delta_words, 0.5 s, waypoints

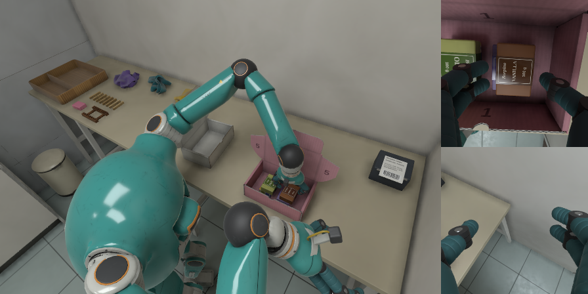R 186 509 167, 77 64 -5, -6 0 -100, 85, tips 0 -52 145, 12 50 146, -12 51 147. L 186 773 524, 13 97 20, 83 0 -56, 59, tips 0 38 145, 12 -38 147, -12 -37 147. Base. Camera 855, -7 71 70, 100 10 0

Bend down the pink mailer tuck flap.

R up 1 close 30t500513500i500482500m500483500 L left 5 up 40 near 8 tipaway 0 close 14t500492500i500508500m500507500
